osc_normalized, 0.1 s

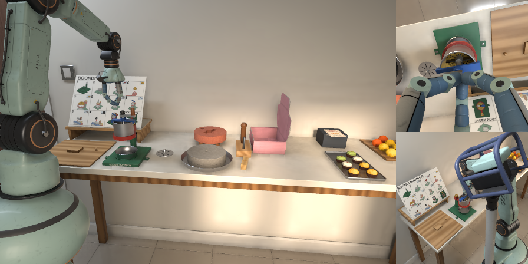R 408 -6 278, 0 0 -100, 50 87 0, 0, tips 0 -8 145, 7 3 144, -6 4 144. Base. Camera -555 -659 525, 91 26 -33, 28 -96 0

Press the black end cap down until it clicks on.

[-0.104, 0.030, 0.051, 0.000, 0.000, 0.000, 0.38, 0.000, -0.021, 0.002, 0.007, 0.005, 0.002, -0.008, 0.004, 0.000, 0.000, 0.000, 0.000]
